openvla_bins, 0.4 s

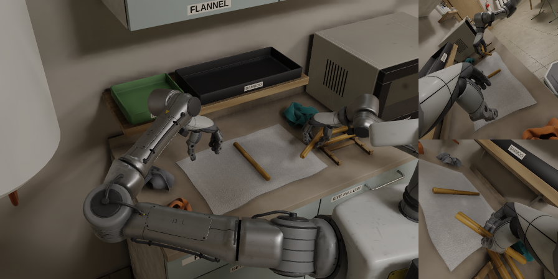R 370 11 1524, -14 73 67, -84 -44 30, 15, tips 16 37 134, 25 68 135, 7 68 135, -12 68 131. L -13 40 1290, 1 80 60, -85 33 -42, 60, tips 12 -13 134, 25 -89 135, 6 -89 135, -11 -89 131. Base. Camera 996, -1 -80 -61

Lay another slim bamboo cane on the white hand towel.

92 136 125 125 86 88 1 127 128 127 128 128 128 128 128 128 128 128 128 128 128 128 128 128 128 147 128 128 128 128 128 128 128 128 128 128 128 128 128 128 128
